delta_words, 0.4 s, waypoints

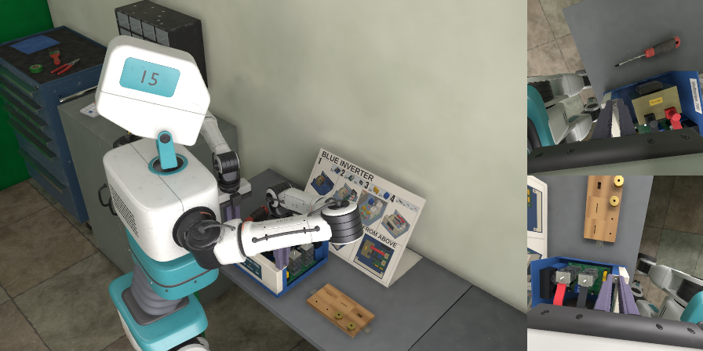R 14 1165 1192, 0 100 0, -73 0 -69, 14. L -141 1164 1357, 0 100 0, 84 0 55, 14. Base. Camera 1285, -2 58 82, 100 4 0

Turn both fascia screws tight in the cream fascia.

R right 0 ccw 17 L right 0 ccw 16 B500500500
